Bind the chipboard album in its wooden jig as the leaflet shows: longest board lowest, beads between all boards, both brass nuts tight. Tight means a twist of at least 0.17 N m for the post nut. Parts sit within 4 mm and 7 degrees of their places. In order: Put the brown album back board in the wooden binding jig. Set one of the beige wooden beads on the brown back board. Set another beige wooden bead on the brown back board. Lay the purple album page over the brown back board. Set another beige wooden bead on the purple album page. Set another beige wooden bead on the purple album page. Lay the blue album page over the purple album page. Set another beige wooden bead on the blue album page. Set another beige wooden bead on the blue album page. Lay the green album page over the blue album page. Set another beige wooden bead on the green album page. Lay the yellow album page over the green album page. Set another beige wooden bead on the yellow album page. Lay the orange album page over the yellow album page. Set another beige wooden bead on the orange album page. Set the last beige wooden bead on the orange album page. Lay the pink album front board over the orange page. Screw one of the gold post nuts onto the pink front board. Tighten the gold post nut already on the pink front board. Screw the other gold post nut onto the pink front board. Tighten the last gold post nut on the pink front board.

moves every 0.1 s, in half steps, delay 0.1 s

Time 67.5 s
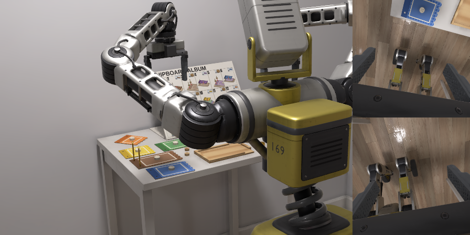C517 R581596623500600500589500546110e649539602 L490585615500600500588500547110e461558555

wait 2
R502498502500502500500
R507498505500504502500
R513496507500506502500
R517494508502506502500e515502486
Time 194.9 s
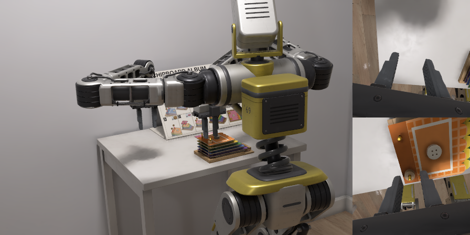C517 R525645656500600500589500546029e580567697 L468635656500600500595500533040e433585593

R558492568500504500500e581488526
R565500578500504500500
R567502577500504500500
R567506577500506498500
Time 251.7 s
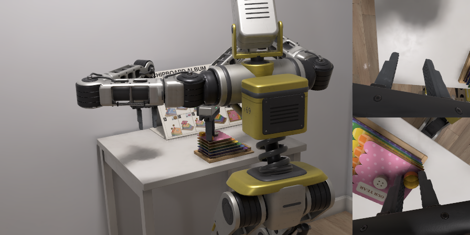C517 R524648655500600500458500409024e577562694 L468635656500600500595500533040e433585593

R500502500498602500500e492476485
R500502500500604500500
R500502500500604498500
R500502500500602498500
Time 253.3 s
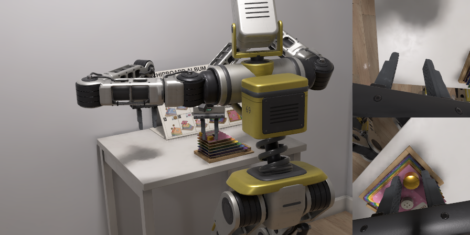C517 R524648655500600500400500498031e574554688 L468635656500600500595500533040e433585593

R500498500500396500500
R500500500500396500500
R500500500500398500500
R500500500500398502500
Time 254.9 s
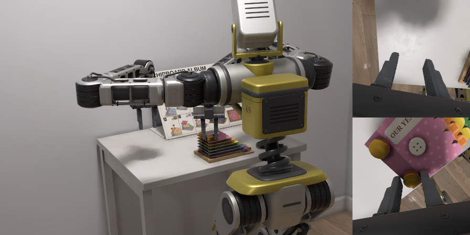C517 R524648655500600500600500503031e578571697 L468635656500600500595500533040e433585593

R500500500500396500500
R500500500500396500500
R500500500500398500500
R500500500500398500500
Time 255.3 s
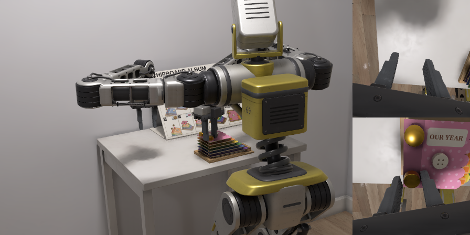C517 R524648655500600500568500573031e578573698 L468635656500600500595500533040e433585593

R500500500500398500500
R500502500500398500500
R500500500500396500500
R500500500500410500469
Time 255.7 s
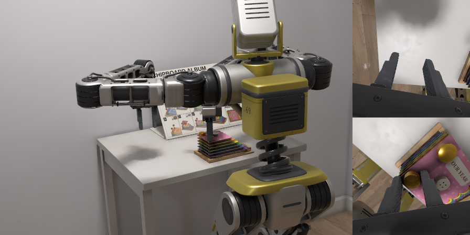C517 R524648655500600500496500600031e579576699 L468635656500600500595500533040e433585593

R500500500500484500500e498494498
R500500500500564500500
R500500500500598500500
R500500500500602500500
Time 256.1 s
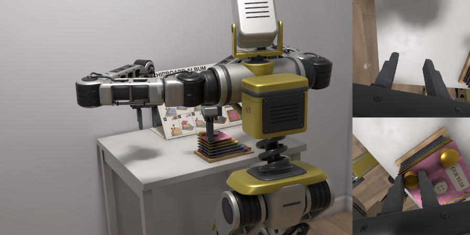C517 R524648655500600500503500600024e579576699 L468635656500600500595500533040e433584593

R500500500500602500500
R500500500500604500500
R500500500500604498500e495486494
R500500500500602498500
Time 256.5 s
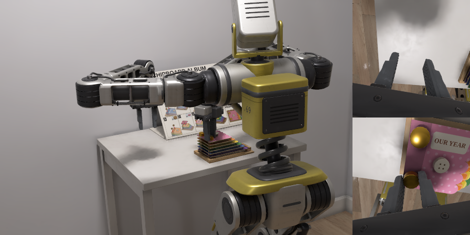C517 R524648655500600500573500569024e578574699 L468635656500600500595500533040e433584593

R500500498500602500500
R500500500500604500500
R500500500500604500500
R500500500500602500500e495484492
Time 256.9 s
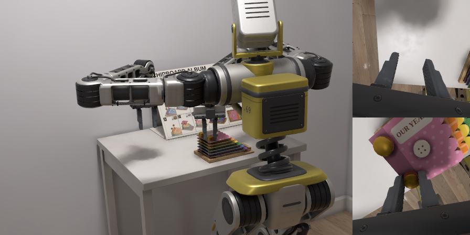C517 R524648655500600500600500497024e578572698 L468635656500600500595500533040e433584593

R500500500500602498500
R500500500500604498500
R500502500500604500500
R500502500500602500500
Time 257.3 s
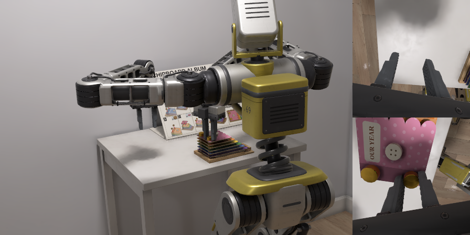C517 R524648655500600500568500427024e577568696 L468635656500600500595500533040e433585593

R498500500500602500500
R498500500500604500500e495482490
R498502500500604500500
R500502500500602500500
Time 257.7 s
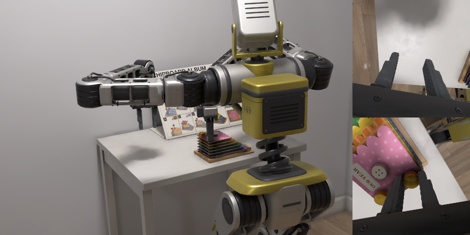C517 R524648655500600500496500400024e577565695 L468635656500600500595500533040e433585593

R498502500500602500500e495480488
R498502500500604500500
R498502500500604500500
R500502500500602500500
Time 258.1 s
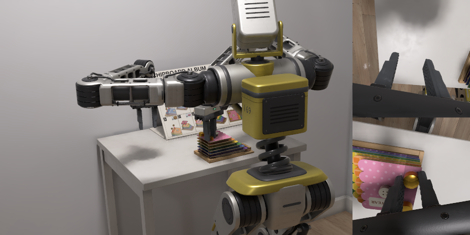C517 R524648655500600500427500432024e576561693 L468635656500600500595500533040e433585593

R500502500500602500500e494474483
R500502502500604500500
R500502502500604500500
R500502502500596500500
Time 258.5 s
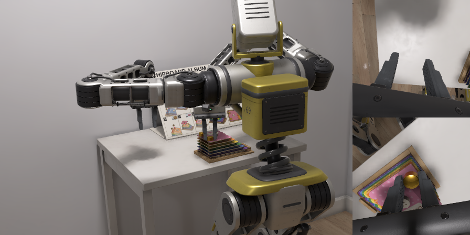C517 R524648655500600500400500504024e575555689 L468635656500600500595500533040e433585593

R500502502500558500500
R500500500500520500500
hold
hold
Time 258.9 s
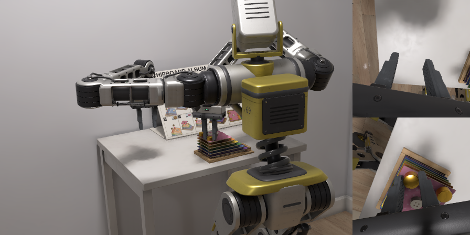C517 R524648655500600500408500540024e574552687 L468635656500600500595500533040e433585593

R500500500500456500515
R500500500500412500507
R500500500500398500500
R500500500500398500500
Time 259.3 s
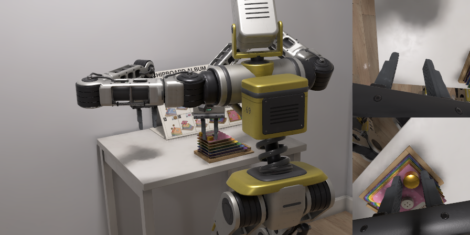C517 R524648655500600500400500498031e575555689 L468635656500600500595500533040e433585593

R500500500500396500500
R500500500500396500500
R500500500500398500500
R500500500500398502500
